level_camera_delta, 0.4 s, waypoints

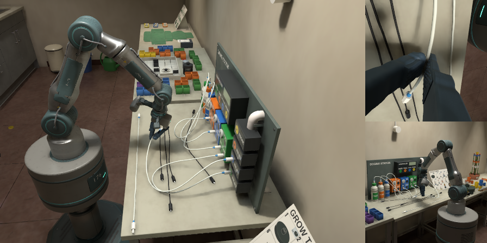R -139 774 1015, -24 97 8, -92 -26 28, 4. Base. Camera 849, 0 56 83, 100 -1 0

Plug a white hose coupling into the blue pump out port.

R478512529500462502496 B500500500
